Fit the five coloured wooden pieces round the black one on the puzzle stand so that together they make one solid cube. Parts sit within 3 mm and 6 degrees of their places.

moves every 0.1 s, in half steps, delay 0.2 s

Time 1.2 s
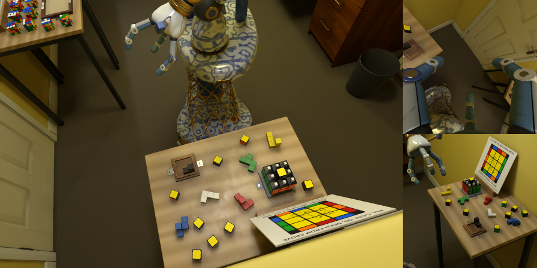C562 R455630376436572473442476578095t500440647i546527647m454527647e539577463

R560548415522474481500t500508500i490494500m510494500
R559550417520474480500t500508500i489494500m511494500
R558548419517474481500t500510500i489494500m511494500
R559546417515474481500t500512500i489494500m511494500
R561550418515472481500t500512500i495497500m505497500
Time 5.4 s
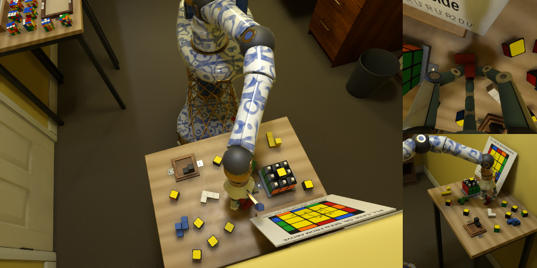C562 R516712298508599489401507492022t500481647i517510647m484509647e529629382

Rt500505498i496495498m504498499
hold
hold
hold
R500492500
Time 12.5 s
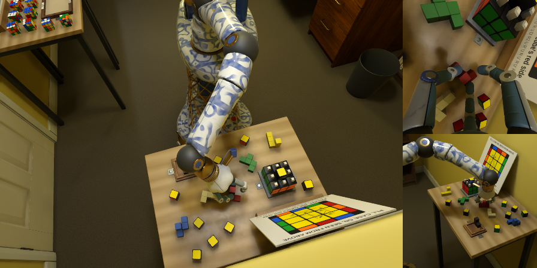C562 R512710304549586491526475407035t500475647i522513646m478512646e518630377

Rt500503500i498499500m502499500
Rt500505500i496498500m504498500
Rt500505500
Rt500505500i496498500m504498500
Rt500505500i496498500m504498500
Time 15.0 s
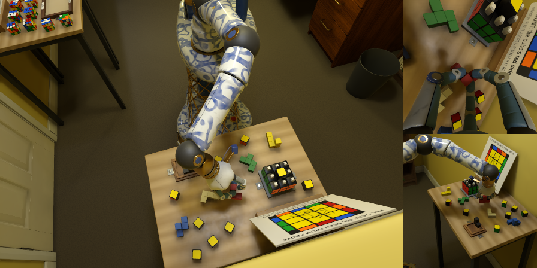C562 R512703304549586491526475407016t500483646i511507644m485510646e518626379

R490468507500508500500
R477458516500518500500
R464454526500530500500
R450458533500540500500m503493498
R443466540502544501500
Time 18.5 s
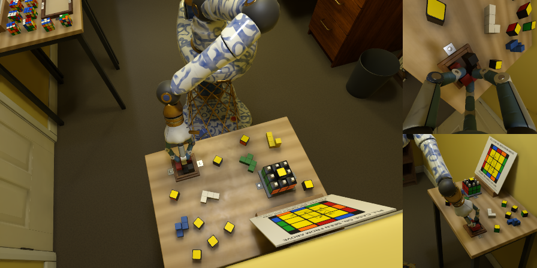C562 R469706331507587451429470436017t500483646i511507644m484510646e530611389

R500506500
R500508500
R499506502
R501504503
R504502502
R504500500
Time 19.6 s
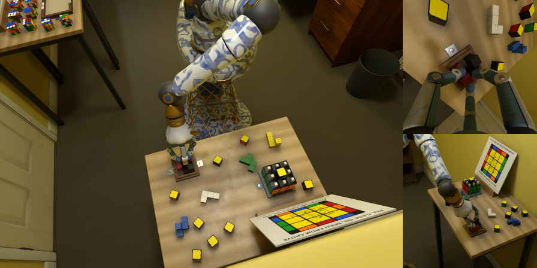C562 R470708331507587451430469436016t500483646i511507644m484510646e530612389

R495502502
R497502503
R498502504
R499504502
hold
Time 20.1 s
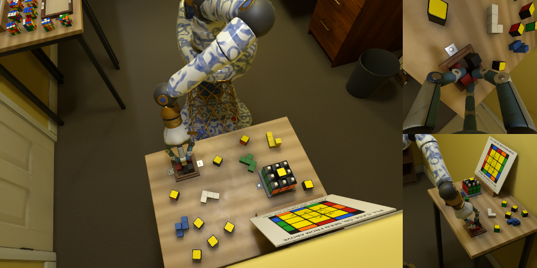C562 R469709331511587452428473436016t500483646i511507644m484510646e527613387

hold
hold
Rt500502499m503497499
Rt500501500m501500500
Rt500499500i501501500m499500500
Rt500498500i502501500m498500500
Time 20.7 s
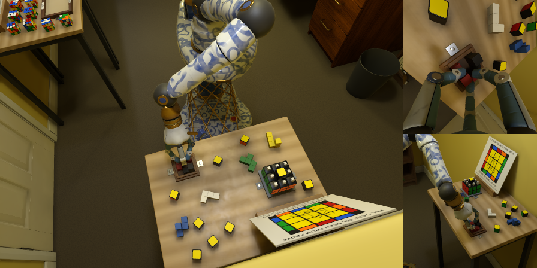C562 R469709332511587452428473436017t500483646i511507644m484510647e527613387

Rt500497499i503502500m498501499
Rt500497500i503502501m497501500
Rt500497500i503502500
Rt500497500i503502501
Rt500497501i503501501
Rt500497501
R500496500t500497501
R499490502
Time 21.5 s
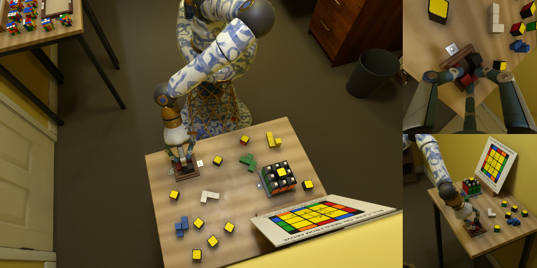C562 R469709332511587452428473436026t500478646i516510645m480512647e527613387

R498482504
R499474508t500500499i502501501
R499468508t500501500i503502501
R499466506
R500476504i502501501
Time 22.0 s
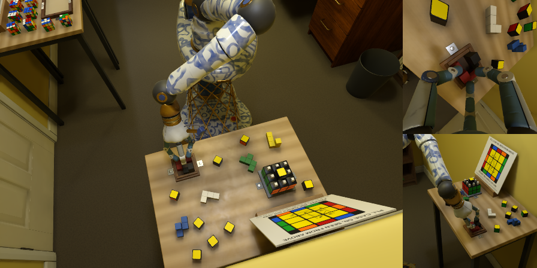C562 R469706332511587452428473436029t500476647i517510645m480512647e527611389

R498488504
hold
hold
hold
R500484500
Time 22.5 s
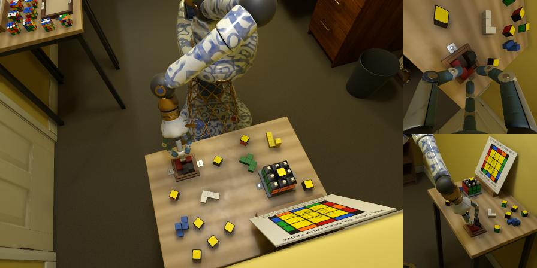C562 R468701334511587452428473436031t500477647i520512647m480512647e528607391

R500468500
R500450500
R501438498
R500434500
R500442500
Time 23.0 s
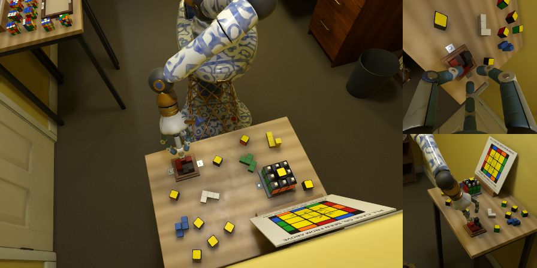C562 R468693333511587452428473436031t500477647i520512647m480512647e528604393

R500466500
R500488500
hold
hold
hold
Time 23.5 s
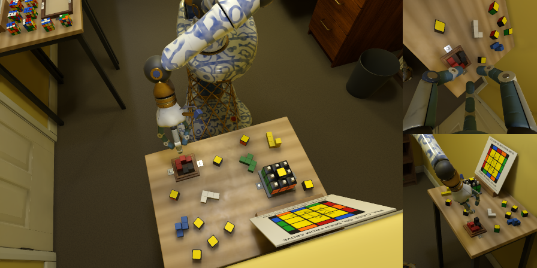C562 R468684334511587452428473436031t500477647i520512647m480512647e529598398

R503494499
R507478499500498504500e505484518
R514458498499498506500e510468535
R522436499497500507500e511454553
R526416501494502508500e511442573
R527402503491502509500e503434591
R521392507490504509500e488428604
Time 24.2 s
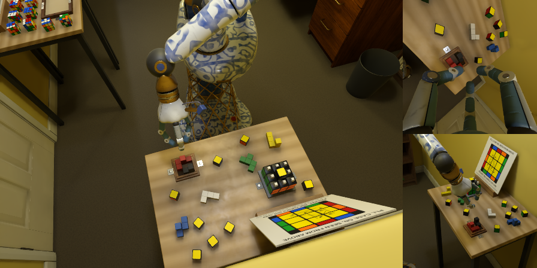C562 R471676333508587451430470435031t500477647i520512647m480512647e530592405

R512388512486506507500e470426611
R500394515485508504500e447430614
R488408512484508502500e421438609
R475426506483508499500e398448595
R467452496483508494500e381460574
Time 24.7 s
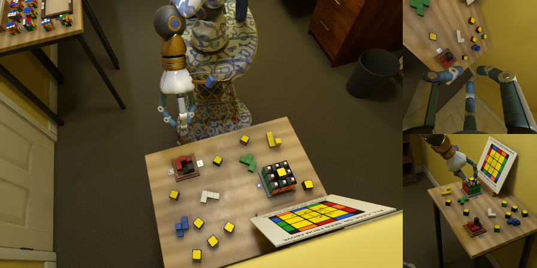C562 R475648335500581442430459442031t500477647i520512647m480512647e525574432

R464482486486508492500e369476549
R468510475490506489500e364490520
R477534463492504488500e369504494
R489556456494500489500e383516472
R503570453496498489500e401526458
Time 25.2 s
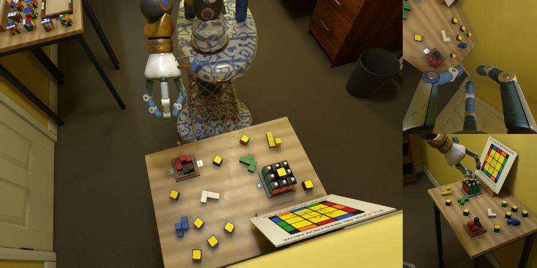C562 R467638333500573432423457453031t500477647i520512647m480512647e493565448

R515574456498496490500e417530450
R522570461499496493500e437530450
R524562471499496493500
R522548479
R516528489501498498500
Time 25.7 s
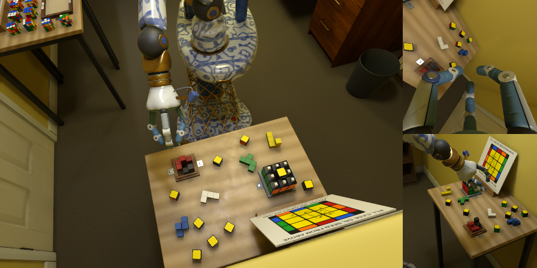C562 R469656322508571430420463452031t500477647i520512647m480512647e468572437

R508512497
R500502500
hold
hold
R498506486t500499500i501501500m499500500
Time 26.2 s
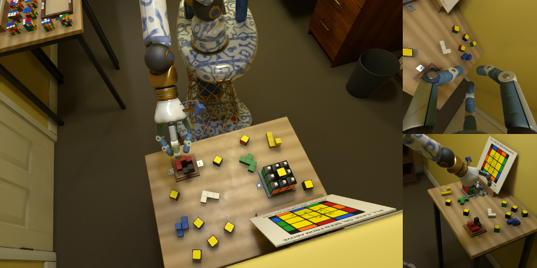C562 R472663319511571430420465451031t500477647i520512647m480512647e465574431

R493516466t500498500i502501500m498501500
R489530442
R486542428498500499500
R484550418
R483556416
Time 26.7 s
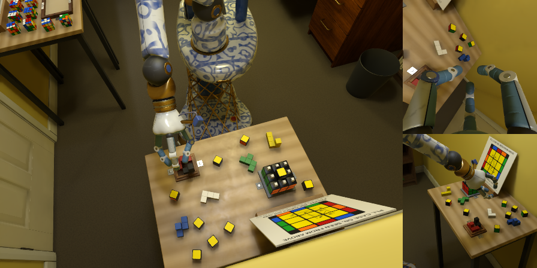C562 R471667310511571431420465451034t500475647i522512647m478513647e463578425

R484562418
R485566421
R487572426
R489578432
R490580443
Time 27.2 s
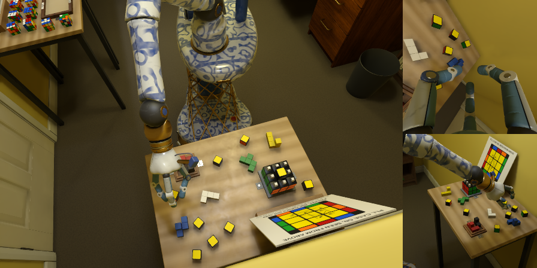C562 R467683289512571430420465451035t500475647i522513647m478513647e460594404

R494578456
R495566472
R498548486
R498524495
hold
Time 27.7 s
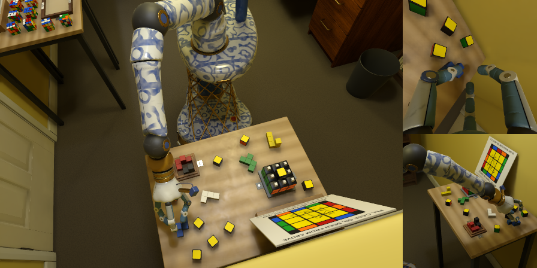C562 R465702277512571430420465451035t500475647i522513647m478513647e458612390

hold
hold
R502510501
R504522500501500498500
R503528497
R503528493
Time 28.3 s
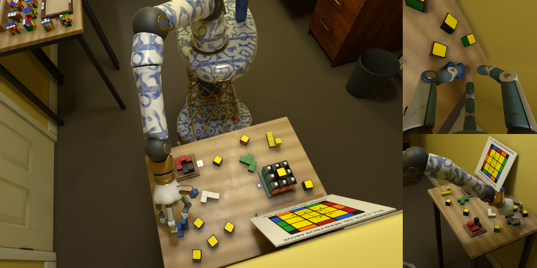C562 R465705277511570430420464451035t500475647i522513647m478513647e458615388

R501524492
R501516492
R501508498
R500502500
R500500500
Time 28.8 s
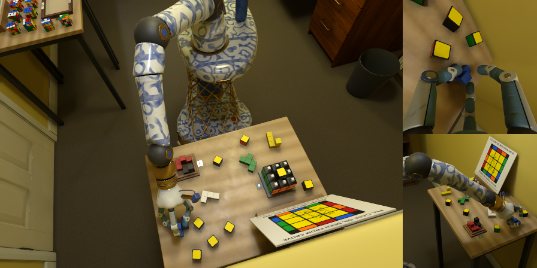C562 R466712275512571430420465451035t500475647i522513647m478513647e458621386

Rt500503500i498499500m503498500
Rt500505500i496498500m504497500
Rt500505500m504497500
Rt500505500i496497500m505497500
Rt500505500i496497500m505497500
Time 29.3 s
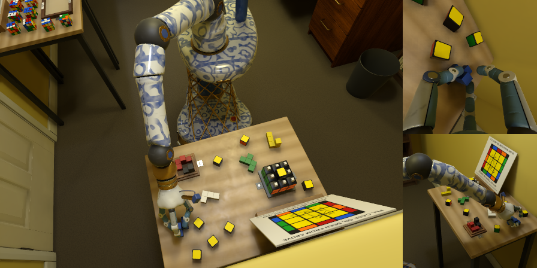C562 R466712275512571430420465451028t500478647i520511647m481511647e458621386

Rt500501500i499499500m501499500
Rt500504498i496498498m505497497
Ri496498497m505496496
Rt500506498i495497498m507495497
Rm505495498
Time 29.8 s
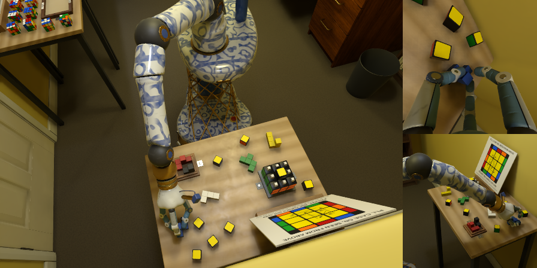C562 R466712275512571430420465451020t500482647i515508646m484510647e458621386

hold
hold
hold
R500492500
R500484500
R500474500m504493497
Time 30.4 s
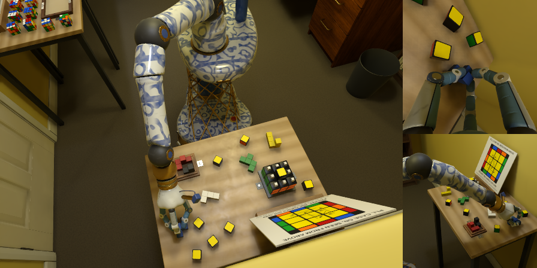C562 R466712275512571430420465451016t500483647i511506644m485511647e458621386

R500470500
R500470500
R500474500
R501484503
hold
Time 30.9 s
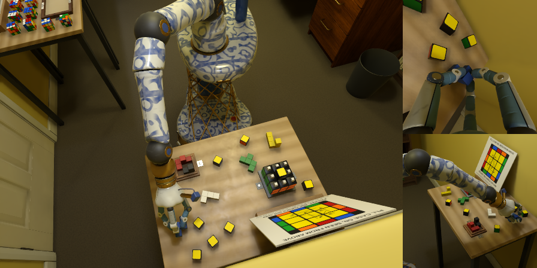C562 R466706275512571430420465451016t500483647i511506644m485510647e459617387

R500498500
hold
R500498500500498500500
R503488503500494500500
R507476510500486500500
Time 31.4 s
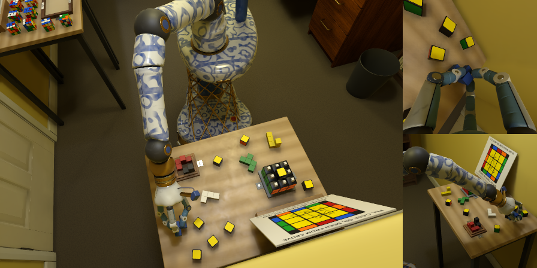C562 R466704275512571430420465451016t500483647i511506644m485510647e459616388

R517472521502476501500
R524474528501464498500
R533478534501456498500e438520531
R535482540501452498500
R540486542501450498500
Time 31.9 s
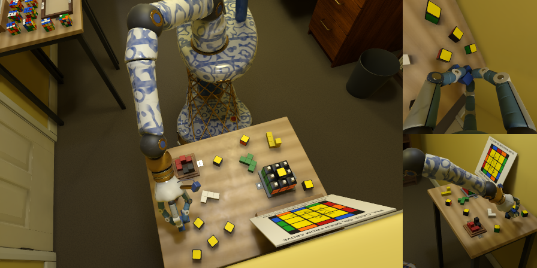C562 R470699279523571433429465438016t500483647i511506644m485510647e453615392

R542490543501448498500m503493498
R542494543502448496500
R542498543503448497500
R544502544503450499500
R546504545503450499500
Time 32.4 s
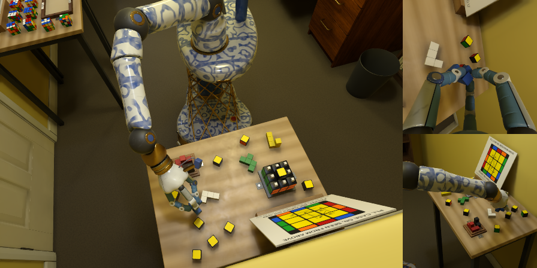C562 R481695290550571450462466414016t500483647i511506644m484509647e442621397

R546508545501448498500
R545512542501448498500
R545518542503450499500
R545522542504450500500
R544532539503452499500
